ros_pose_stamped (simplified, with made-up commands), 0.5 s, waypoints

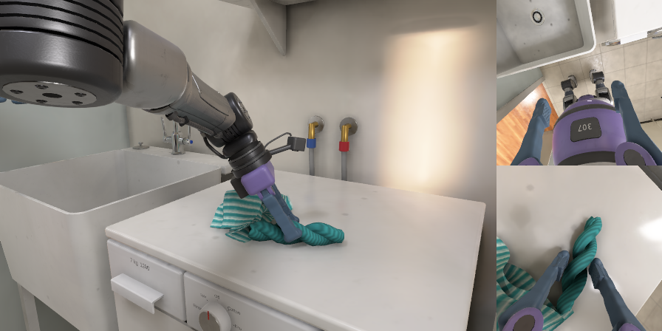R 586 -532 30, 27 -42 -87, -84 -54 0, 35. L 375 -34 252, 0 0 -100, 0 -100 0, 100. Camera 107 -800 273, 78 58 -24, 59 -81 -2
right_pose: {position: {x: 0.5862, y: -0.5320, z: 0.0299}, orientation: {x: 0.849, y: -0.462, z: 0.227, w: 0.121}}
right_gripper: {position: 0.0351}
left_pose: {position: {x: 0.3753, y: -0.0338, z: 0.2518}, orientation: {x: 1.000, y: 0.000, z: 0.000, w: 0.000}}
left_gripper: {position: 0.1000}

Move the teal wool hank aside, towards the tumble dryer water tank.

right_pose: {position: {x: 0.5905, y: -0.6364, z: 0.0776}, orientation: {x: 0.929, y: -0.265, z: 0.249, w: 0.069}}
right_gripper: {position: 0.0263}
left_pose: {position: {x: 0.3752, y: -0.0337, z: 0.2518}, orientation: {x: 1.000, y: 0.000, z: 0.000, w: 0.000}}
